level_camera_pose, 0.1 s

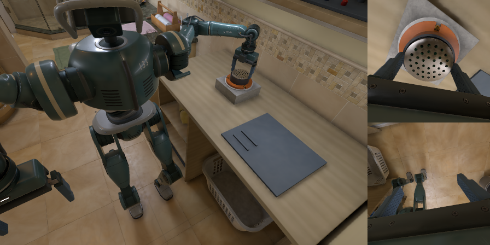R -285 416 140, 0 100 0, -84 0 -54, 110. L 323 579 918, -1 100 0, 74 1 -67, 94. Base. Camera 1569, 2 73 68, 100 -2 0
R429604285500600500416500446110 L581645479499600500574501433094 B500500500

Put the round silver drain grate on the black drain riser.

L581645480499600500574501433085
